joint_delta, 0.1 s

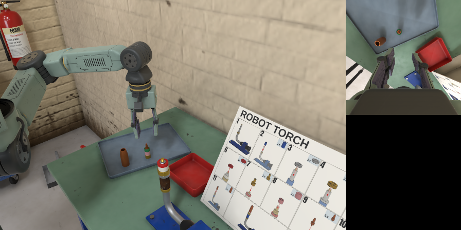R joints -43 98 75 122 75 98 68, 598 -129 153, 0 0 -100, 51 -86 0, 44. Torso joints 618. Base. Camera -3 -650 673, 71 49 -51, 53 -84 -7

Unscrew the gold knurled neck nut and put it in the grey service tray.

R541551474506439486540500 B500500500
